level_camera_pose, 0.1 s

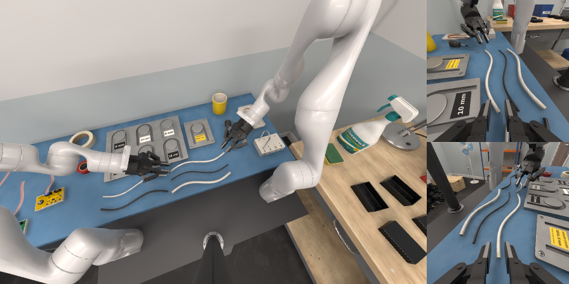R 66 584 320, -62 57 -53, -65 0 76, 23. L -216 586 214, 81 57 11, 14 0 -99, 23. Camera 1490, 0 86 51, 100 0 0
R516646330438557447435500576023 L446646304581557511514500401023

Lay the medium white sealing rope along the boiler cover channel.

R516648330438557446434500575023 L447649304581557511514500401023
